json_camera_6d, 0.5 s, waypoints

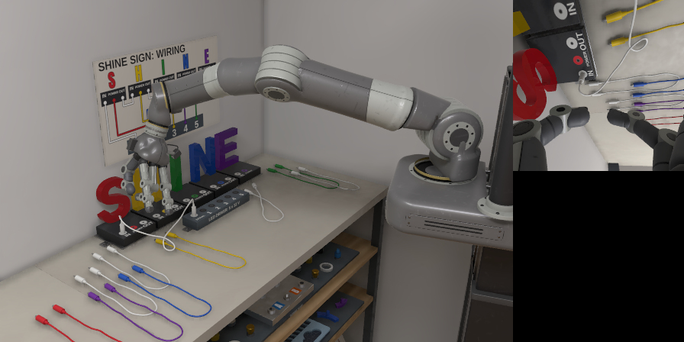R -328 68 1497, -34 93 12, 64 32 -70, 23, tips 0 -24 158, 30 125 157, 0 22 160, -30 125 157. Base. Camera 804, -1 -92 -40
{"arm": {"position": [-0.328, 0.068, 1.497], "rotation": [0.693, 0.155, 0.704, 0.638, 0.323, -0.699], "gripper": 0.023, "thumb": [0.000, -0.024, 0.158], "index": [0.030, 0.125, 0.157], "middle": [0.000, 0.022, 0.160], "ring": [-0.030, 0.125, 0.157]}, "base": [0.000, 0.000, 0.000]}

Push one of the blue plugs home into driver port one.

{"arm": {"position": [-0.295, 0.047, 1.436], "rotation": [0.141, -0.428, 0.893, 0.988, 0.005, -0.153], "gripper": 0.022, "thumb": [0.000, -0.024, 0.157], "index": [0.030, 0.125, 0.157], "middle": [0.000, 0.022, 0.161], "ring": [-0.030, 0.125, 0.157]}, "base": [0.000, 0.000, 0.000]}
